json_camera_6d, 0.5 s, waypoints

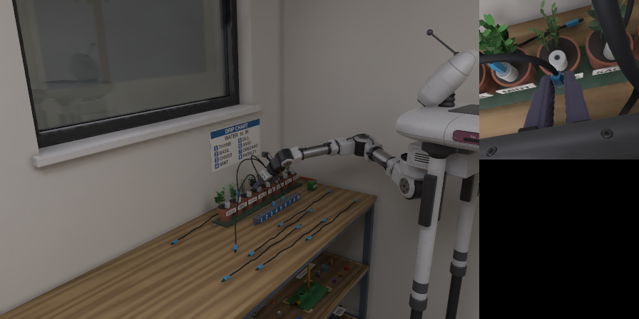R 85 122 1893, -51 58 63, 62 -25 74, 13. Base. Camera 1660, -3 -96 -28
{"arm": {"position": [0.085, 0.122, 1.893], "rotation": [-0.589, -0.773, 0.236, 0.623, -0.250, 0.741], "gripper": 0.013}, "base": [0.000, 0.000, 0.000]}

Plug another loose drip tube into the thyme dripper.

{"arm": {"position": [0.051, 0.115, 1.919], "rotation": [-0.598, -0.766, 0.235, 0.616, -0.253, 0.746], "gripper": 0.000}, "base": [0.000, 0.000, 0.000]}
